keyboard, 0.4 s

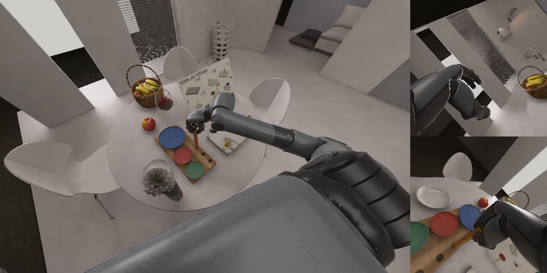R -47 523 392, -5 100 2, -93 -6 36, 10, tips 16 35 123, 25 60 124, 6 62 124, -13 56 121. L -561 211 294, -17 79 59, 14 61 -78, 60, tips 17 -9 124, 27 -85 125, 6 -85 125, -16 -85 121. Base. Head -24 55. Camera 1449, 0 82 57, 100 0 0

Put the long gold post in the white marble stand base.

R> r34 x10
